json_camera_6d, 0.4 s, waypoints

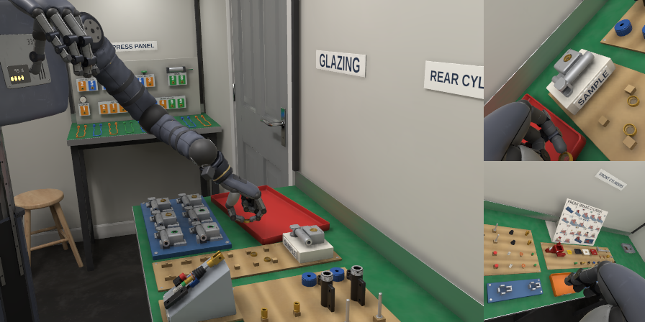R -278 -145 747, 3 96 27, 90 9 -43, 96, tips 15 -12 123, 21 106 124, 4 106 125, -13 107 122, -28 104 102. L 15 164 1283, 6 96 27, -100 5 3, 4, tips 18 -32 107, 18 -59 108, 7 -44 65, -9 -41 58, -21 -41 53. Base. Camera 566, -3 -96 -27
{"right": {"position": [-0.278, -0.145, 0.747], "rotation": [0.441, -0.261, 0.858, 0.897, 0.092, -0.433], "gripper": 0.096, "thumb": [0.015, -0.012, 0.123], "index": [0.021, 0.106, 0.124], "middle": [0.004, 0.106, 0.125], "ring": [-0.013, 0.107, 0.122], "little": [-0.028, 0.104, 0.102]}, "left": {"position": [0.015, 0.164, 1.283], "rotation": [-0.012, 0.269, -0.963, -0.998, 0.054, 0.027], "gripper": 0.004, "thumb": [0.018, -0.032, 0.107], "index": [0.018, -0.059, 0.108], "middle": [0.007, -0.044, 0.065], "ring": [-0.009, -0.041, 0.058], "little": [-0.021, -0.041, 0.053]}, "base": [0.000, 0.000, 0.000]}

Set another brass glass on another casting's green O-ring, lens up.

{"right": {"position": [-0.278, -0.145, 0.747], "rotation": [0.442, -0.260, 0.858, 0.896, 0.091, -0.434], "gripper": 0.096, "thumb": [0.015, -0.012, 0.123], "index": [0.021, 0.106, 0.124], "middle": [0.004, 0.106, 0.125], "ring": [-0.013, 0.107, 0.122], "little": [-0.028, 0.104, 0.102]}, "left": {"position": [-0.064, 0.138, 1.368], "rotation": [0.165, 0.256, -0.952, -0.985, 0.095, -0.145], "gripper": 0.000, "thumb": [0.018, -0.036, 0.105], "index": [0.019, -0.054, 0.106], "middle": [0.007, -0.045, 0.065], "ring": [-0.010, -0.042, 0.058], "little": [-0.021, -0.041, 0.052]}, "base": [0.000, 0.000, 0.000]}
